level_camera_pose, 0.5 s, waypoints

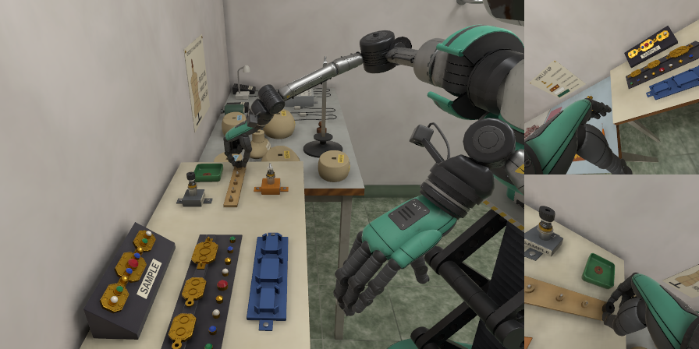R -93 539 1094, 1 100 0, -94 1 33, 5, tips 15 33 124, 16 62 125, 6 44 69, -10 40 61, -21 39 56. L 143 395 417, 0 100 0, 97 0 24, 96, tips 15 12 123, 21 -106 124, 4 -106 125, -12 -107 122, -28 -104 102. Base. Camera 1388, -2 47 88, 100 5 0
R477635524501600500406501533005t500500500i500500500m500500500r500500500l500500500 L536599354500600500597500524096t500500500i500500500m500500500r500500500l500500500 B500500500

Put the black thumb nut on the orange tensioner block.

R478629522501600500404501528000t502513496i502489496m500500495r500500497l500501497
